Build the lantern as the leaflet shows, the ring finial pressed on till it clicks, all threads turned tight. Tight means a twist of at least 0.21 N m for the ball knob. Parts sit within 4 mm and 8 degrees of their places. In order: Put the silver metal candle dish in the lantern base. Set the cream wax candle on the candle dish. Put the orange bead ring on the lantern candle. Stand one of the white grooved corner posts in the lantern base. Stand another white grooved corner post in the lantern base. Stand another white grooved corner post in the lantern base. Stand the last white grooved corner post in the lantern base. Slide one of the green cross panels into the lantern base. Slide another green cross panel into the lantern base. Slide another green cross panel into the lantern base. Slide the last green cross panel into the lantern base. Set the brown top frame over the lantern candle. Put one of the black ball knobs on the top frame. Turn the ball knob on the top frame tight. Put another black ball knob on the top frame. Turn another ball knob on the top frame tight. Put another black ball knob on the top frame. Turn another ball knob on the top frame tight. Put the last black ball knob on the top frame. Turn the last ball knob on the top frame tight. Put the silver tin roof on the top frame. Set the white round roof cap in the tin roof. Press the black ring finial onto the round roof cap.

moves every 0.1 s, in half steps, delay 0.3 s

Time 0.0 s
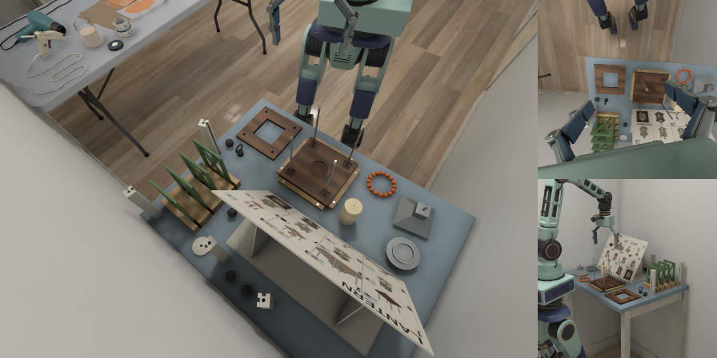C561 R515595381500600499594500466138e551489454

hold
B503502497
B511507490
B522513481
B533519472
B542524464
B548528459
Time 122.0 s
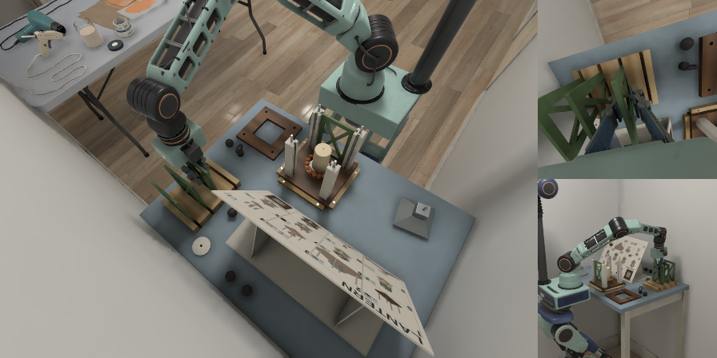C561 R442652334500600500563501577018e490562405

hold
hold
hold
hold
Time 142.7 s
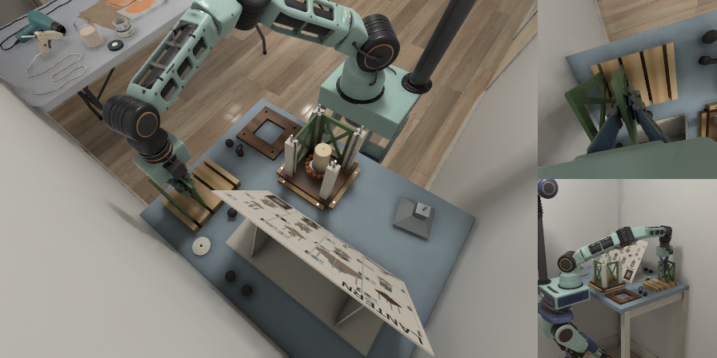C561 R435652324500600500563501577005e482576398

R502418500
R508396500
R512384501
R520380501
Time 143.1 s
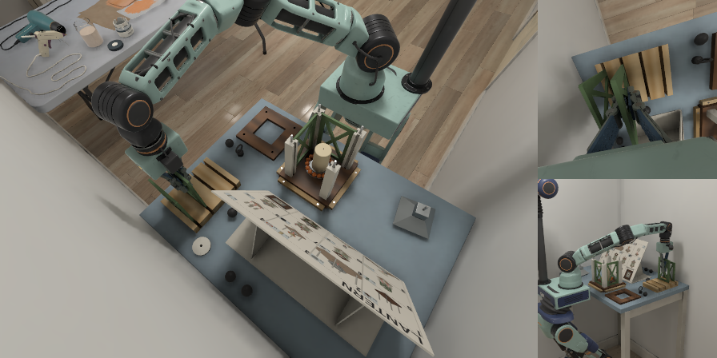C561 R435640324499600499563501578005e485572397

R526382502
R534390504
R544400504
R564422507
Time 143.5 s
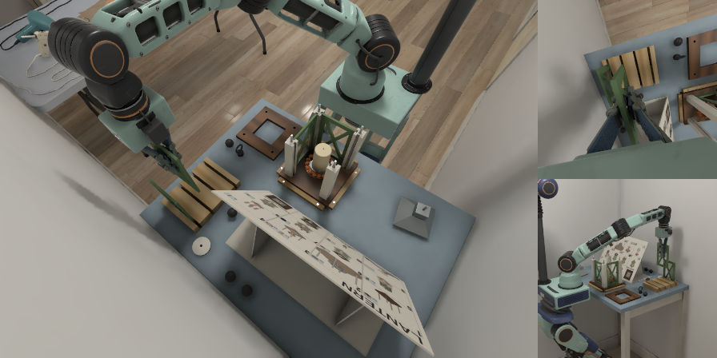C561 R439614324499600499563501578005e490563394

R586446512
R604466514e547442554
R616480515
R620486514
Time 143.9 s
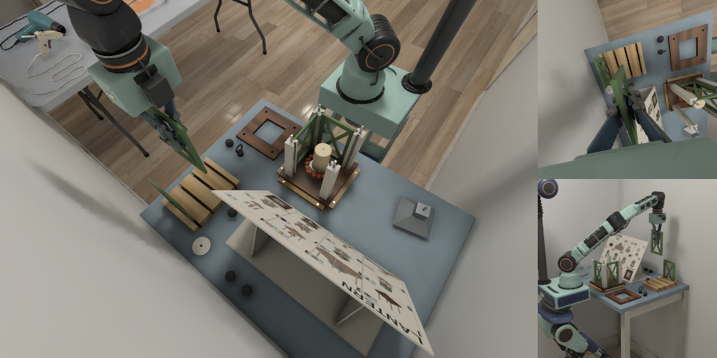C561 R453597326499600499563501578005e498553397

R620488515
R622488516
R622490514
R620494514
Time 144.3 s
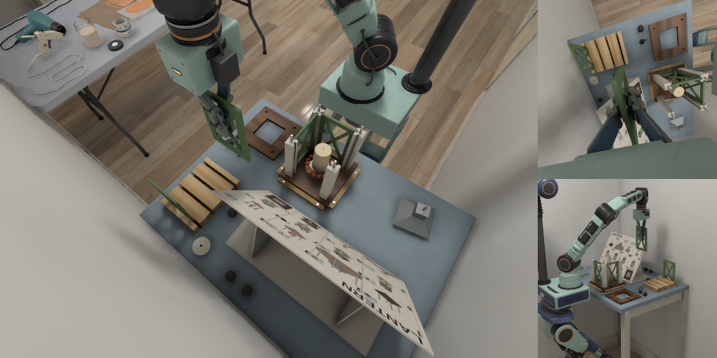C561 R479593329498600499563502578005e511541409

R616502515500500498500
R598518512
R578538510
R546554505
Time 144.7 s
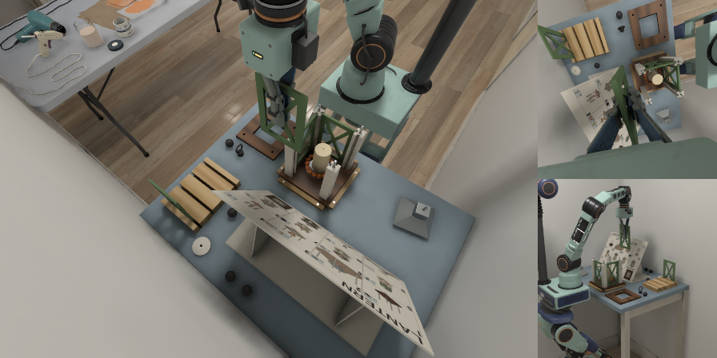C561 R505591331498600499563502578005e525533417

R524560503
R508550500
R502532500
R500514500
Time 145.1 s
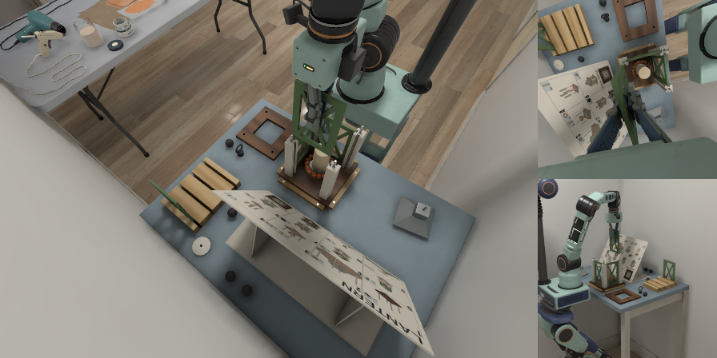C561 R516600333499600500563501578005e528532420

hold
hold
hold
hold
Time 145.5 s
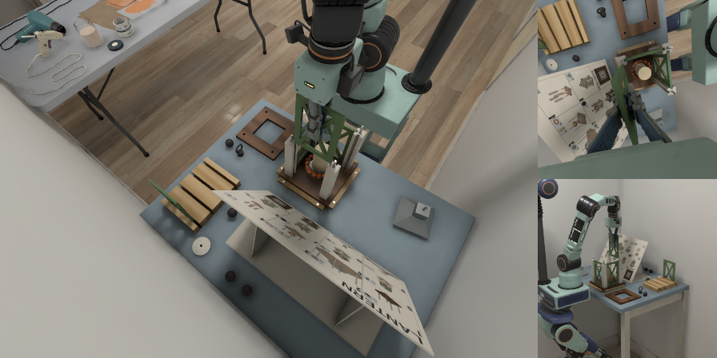C561 R517606333500600499563501578005e527532421

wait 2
R501506504489500504500
R502510509480500508500
R502508509484500507500
R503506503
R504506501
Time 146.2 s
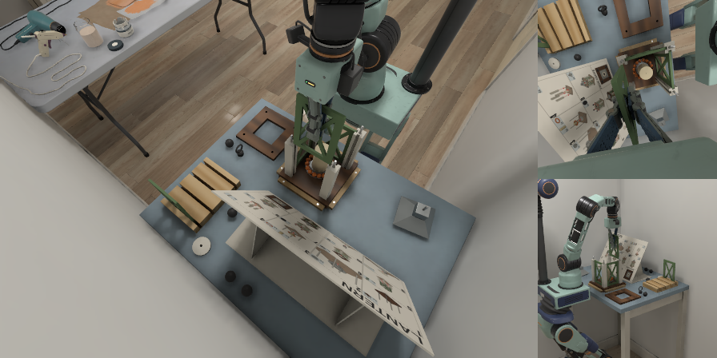C561 R517608334497600492563509577005e527534427

R505502505
R499502506500502498500
R492504500500504498500
R495504497500504500500
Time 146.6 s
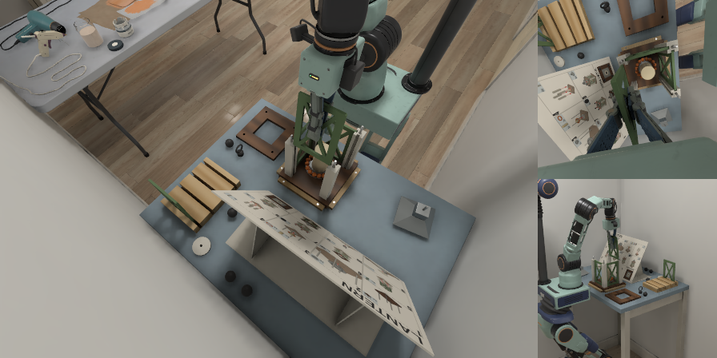C561 R518608335495599490563511577005e527534430

R500504498501500504500
R501504502501494504500e494504499
R501504504502492500500
R500504502504494499500
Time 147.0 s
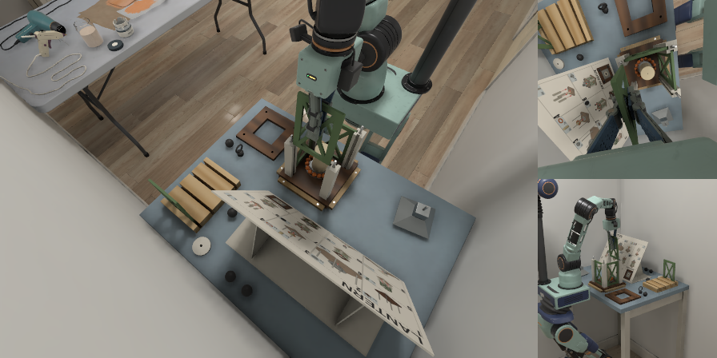C561 R517609335495599490564511576005e527534429

R499504496507500497500
R496506491512502493500
R494508488514504491500
R496504491510502494500
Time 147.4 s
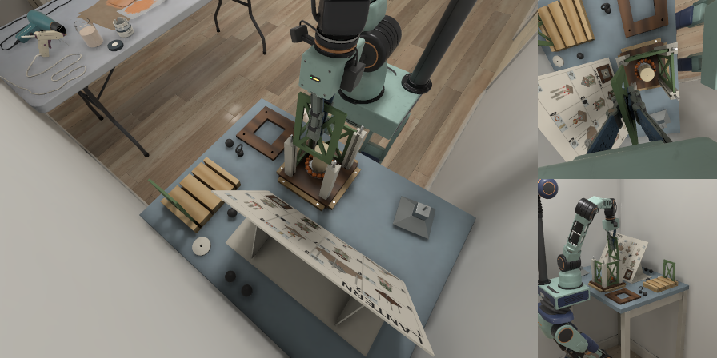C561 R517609334495600493561509578005e526534427

hold
R500498502498500501500
hold
R500500500500500500500
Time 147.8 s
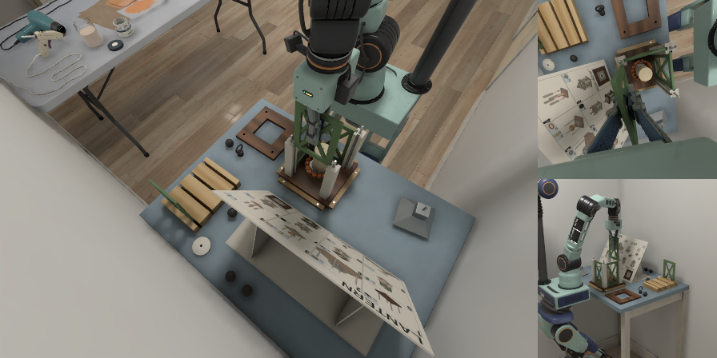C561 R517610333500600500563500578005e527532420

R500500498
hold
R502502500
R500514500
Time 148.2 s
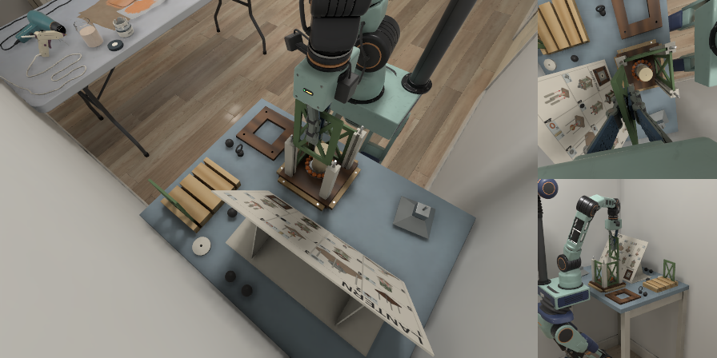C561 R517610333500600499563501578005e527532420

R500530500
R500554500
R500572500e488504491
R500580500
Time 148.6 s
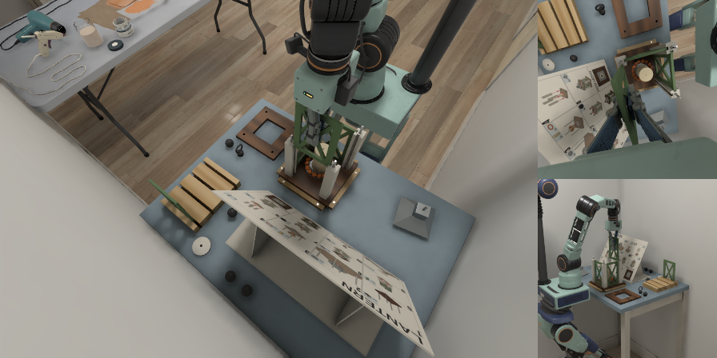C561 R517613333500600499563501578005e527532420

R500582500
R500582500
R500580500
R500566500498500500500
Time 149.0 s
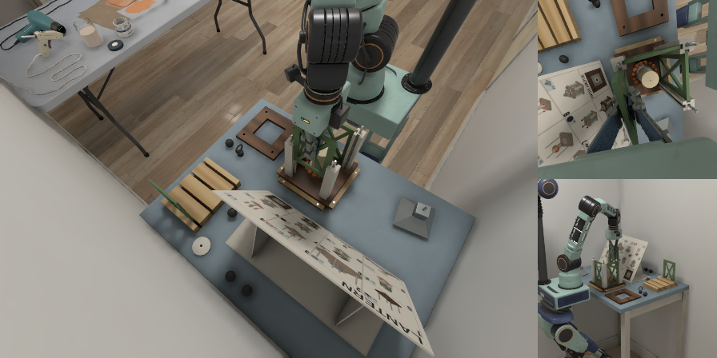C561 R517628333500600500563500578005e525533417

R500550500
R500530500
R500514500
hold
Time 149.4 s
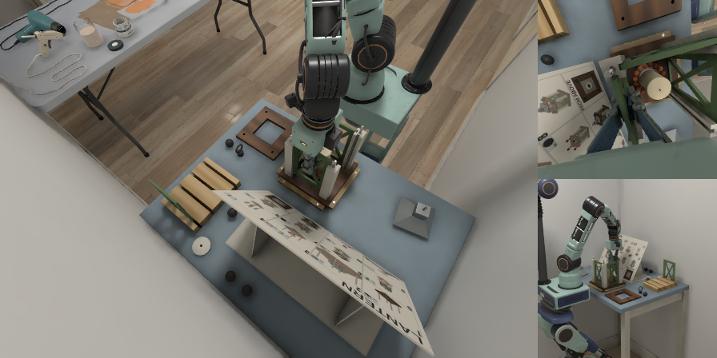C561 R517644333500600499563501578005e522534412

hold
R500500500500500500512
hold
hold
hold
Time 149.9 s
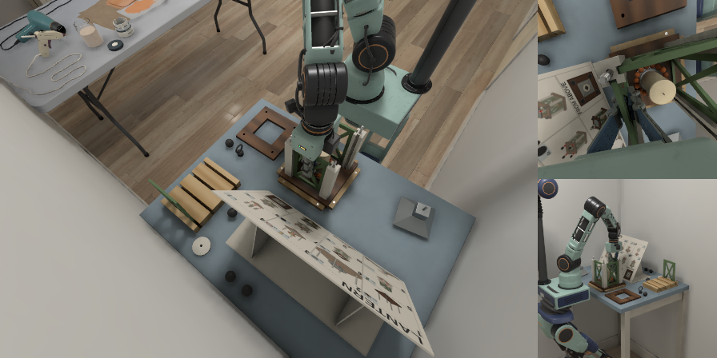C561 R516647333500600499563501578005e521535410

hold
hold
R500488500
R500470500
R500444500
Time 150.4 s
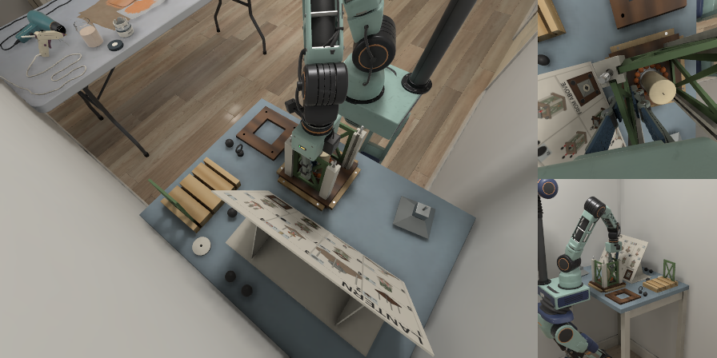C561 R517647333500600499563501578018e521535410

R498420500
R494402501
R488394499e511498525
R468404495e497502512
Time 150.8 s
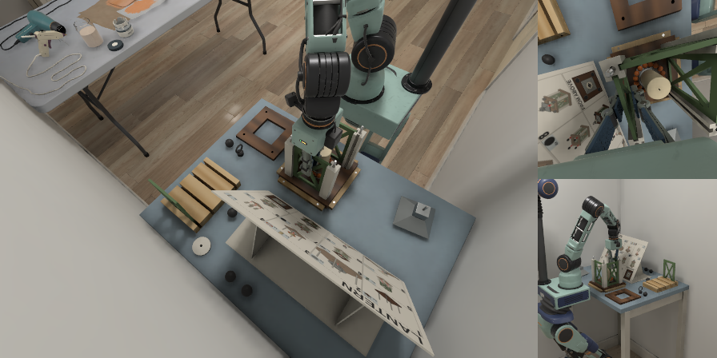C561 R516638333500600499563501578018e525533415

R445424489502500499504e487506493
R420450481e471512477
R401476477e454522469
R389496476e438532465
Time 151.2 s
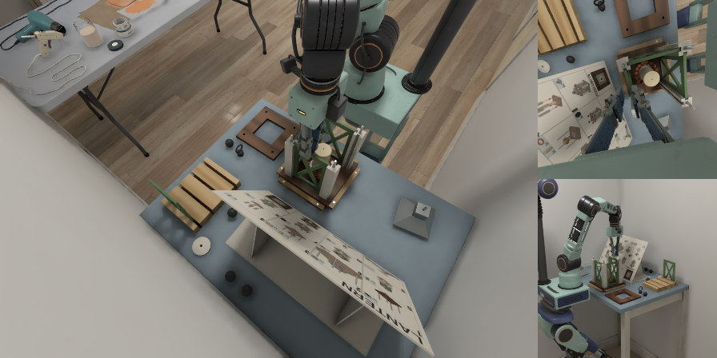C561 R511617332500600498563502578018e525533418

R385506475
R381510474
R381512472
R383512475
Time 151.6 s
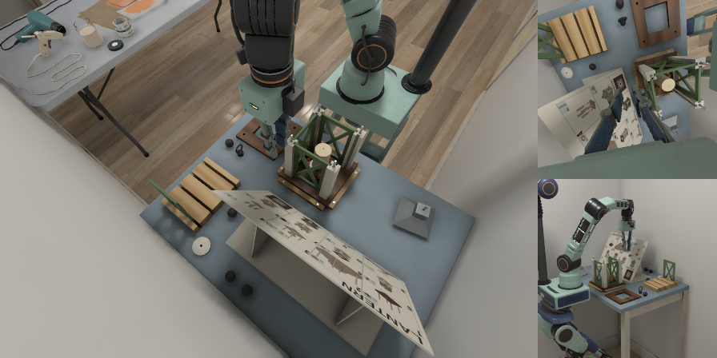C561 R490612327501600499563500578022e513540411

R381514474
R383514475
R383514473
R389514474
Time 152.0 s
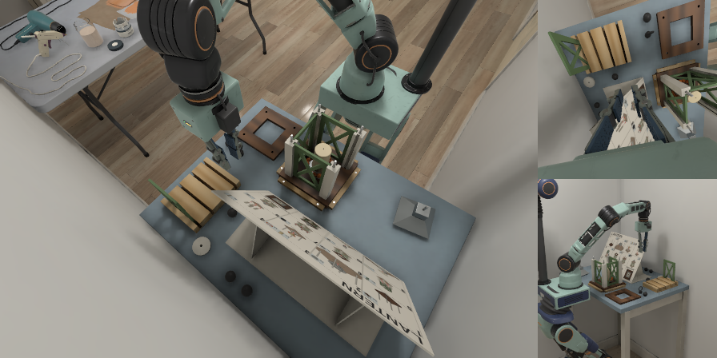C561 R467614323501600500563500578022e502549403

R397518476
R414524480
R434530485
R459530490
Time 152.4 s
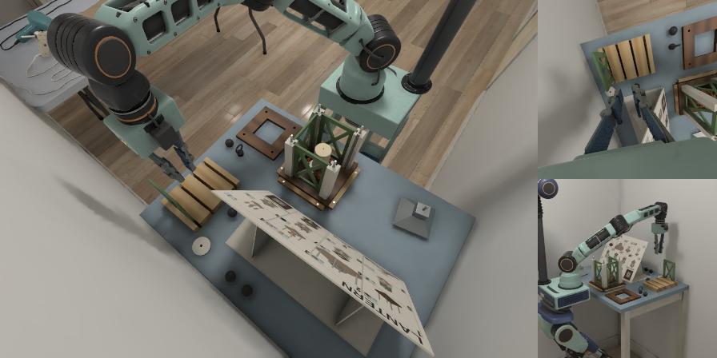C561 R439617317501600499563500578022e491568382

R481524494
R492512498
hold
hold
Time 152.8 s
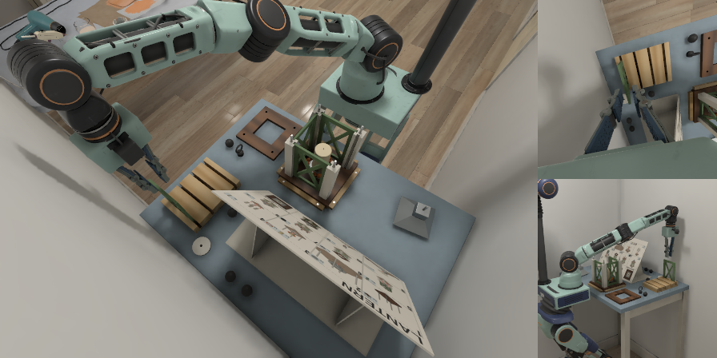C561 R428623314500600499563500578022e490578371

hold
hold
R500514500
R500530500
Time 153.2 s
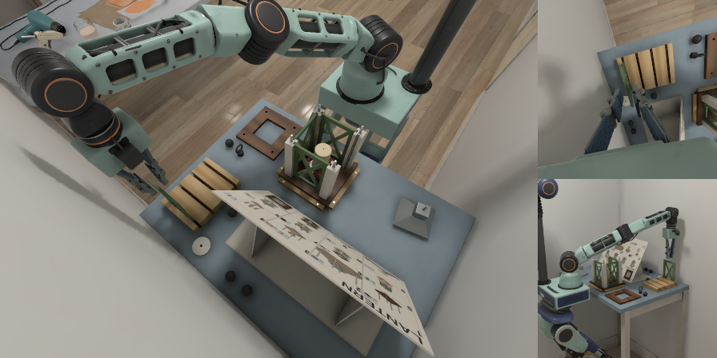C561 R427623314499600500563501578022e490578371

R500550500
R500568500
R500578500
R498576500498500500500
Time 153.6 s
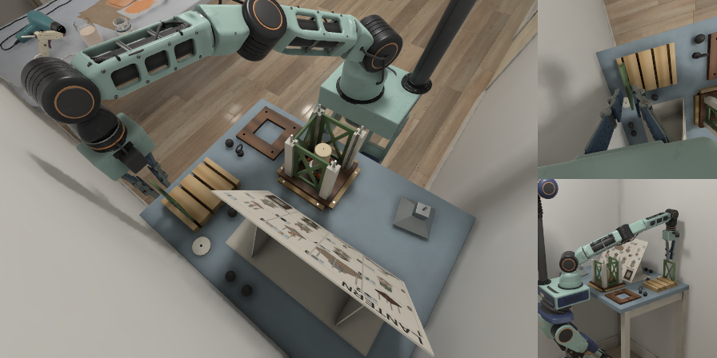C561 R427630314499600500563501578022e488578376

R500568500e487510520
R500556500
R500536500
R500520500
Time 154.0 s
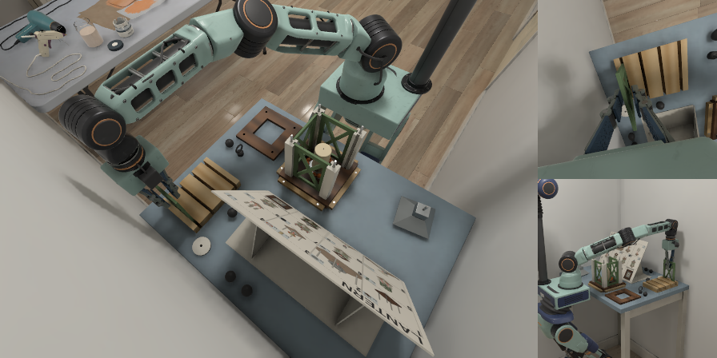C561 R427646314500600499563501578022e484581381

R500508500
hold
hold
R500500500500500500478
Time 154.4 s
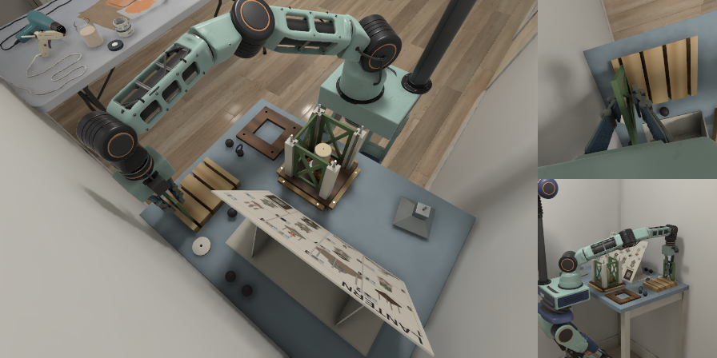C561 R427652314499600499563501578022e483582382

hold
hold
hold
hold
hold
